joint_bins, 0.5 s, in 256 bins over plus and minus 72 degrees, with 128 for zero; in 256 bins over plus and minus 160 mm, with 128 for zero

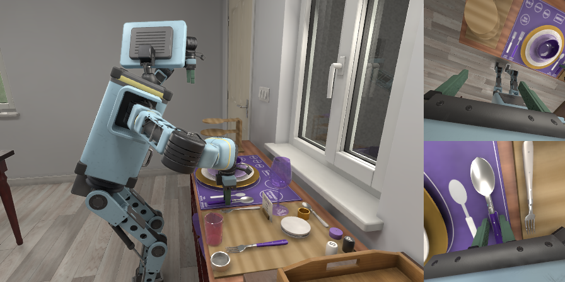R joints 92 75 -91 124 -109 74 59, 371 -353 16, 0 0 -100, -13 -99 0, 24. L joints 159 50 -86 107 131 -115 68, 355 246 470, 0 0 -100, 0 -100 0, 110. Torso joints 414. Base. Camera 79 -1151 524, 27 92 -29, 96 -28 -1

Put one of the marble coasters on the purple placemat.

137 134 137 132 141 140 119 62 128 128 128 128 128 128 128 255 128 128 128 128
